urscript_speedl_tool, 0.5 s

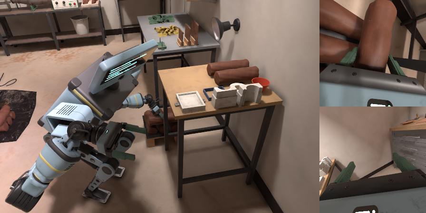R -98 558 559, 97 8 -24, -25 4 -97, 110. L -19 1242 1532, 61 72 -32, 15 -51 -85, 82. Base. Camera 1507, -2 59 81, 100 4 0

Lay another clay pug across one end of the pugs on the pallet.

speedl(in_tool([0.000, 0.000, 0.000, 0.00, 0.00, 0.00]), a=5) # right
rq_move(0) # right
speedl(in_tool([-0.013, -0.013, 0.020, 0.02, 0.01, 0.01]), a=5) # left
rq_move(102) # left
set_base([0.000, 0.000, 0.000])
